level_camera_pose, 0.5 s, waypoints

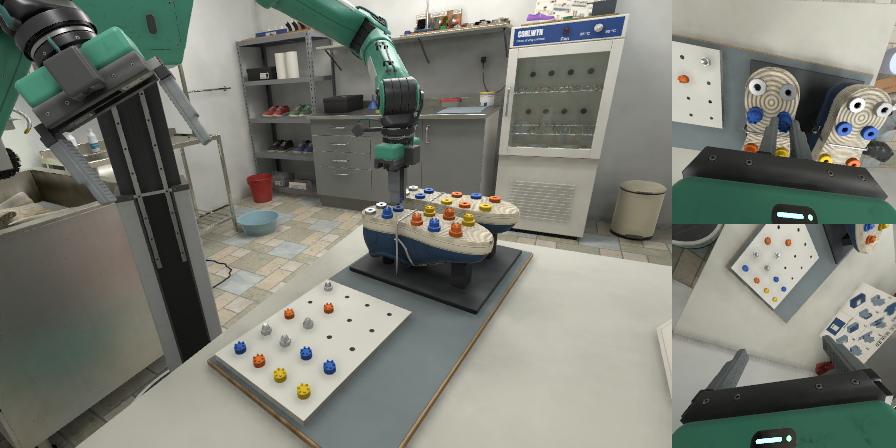R -204 74 384, 46 88 -10, 86 -42 30, 110. L 120 257 763, 0 100 0, 64 0 77, 17. Base. Camera 439, -3 38 92, 100 7 0
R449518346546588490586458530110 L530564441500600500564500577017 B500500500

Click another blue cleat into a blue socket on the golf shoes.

L530571441500600500565500576000
